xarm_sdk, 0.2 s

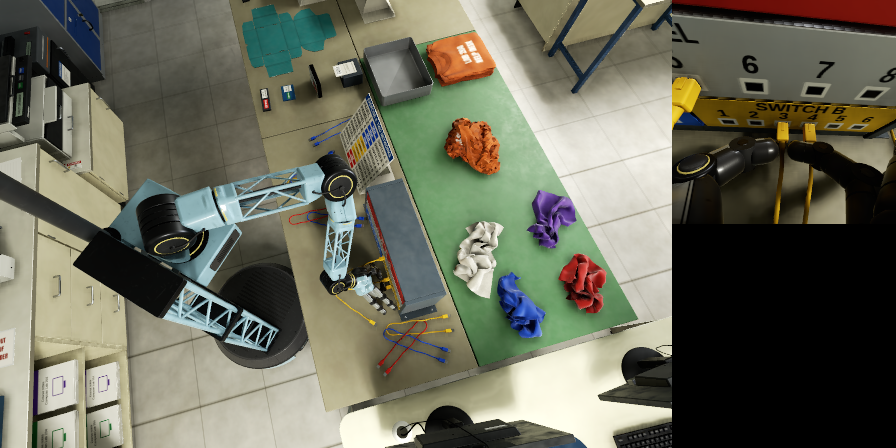R 354 -569 46, 48 -58 -66, -74 -67 5, 9, tips 0 -18 158, 30 126 156, 0 14 160, -30 126 156. Camera -26 -639 1659, 30 22 -93, 48 -88 -5
arm.set_servo_cartesian([354.5, -569.1, 46.5, 175.8, -48.2, -44.8])
arm.set_gripper_position(48)
arm.move_thumb(0.0, -18.1, 157.7)
arm.move_index(30.3, 126.2, 155.6)
arm.move_middle(0.0, 13.8, 159.6)
arm.move_ring(-30.3, 126.1, 155.6)

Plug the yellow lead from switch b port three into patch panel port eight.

arm.set_servo_cartesian([334.1, -548.5, 62.3, 175.8, -48.2, -44.8])
arm.set_gripper_position(99)
arm.move_thumb(0.0, -23.2, 157.7)
arm.move_index(30.3, 125.2, 156.6)
arm.move_middle(0.0, 19.8, 159.6)
arm.move_ring(-30.3, 125.1, 156.6)
